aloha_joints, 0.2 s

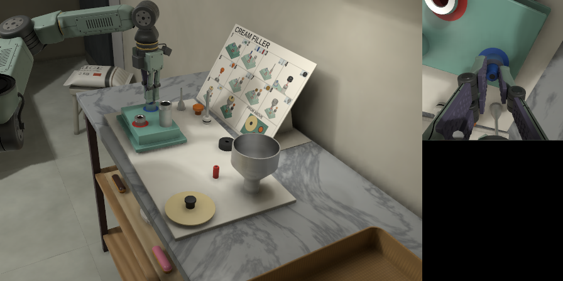R joints -65 104 75 104 72 100 -49, 687 81 111, 1 -1 -100, -10 99 -1, 14. Torso joints 585. Camera 79 -909 664, 56 64 -53, 77 -64 5
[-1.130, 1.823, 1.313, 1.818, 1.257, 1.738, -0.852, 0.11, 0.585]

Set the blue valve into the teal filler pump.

[-1.130, 1.806, 1.336, 1.829, 1.272, 1.723, -0.853, 0.06, 0.584]
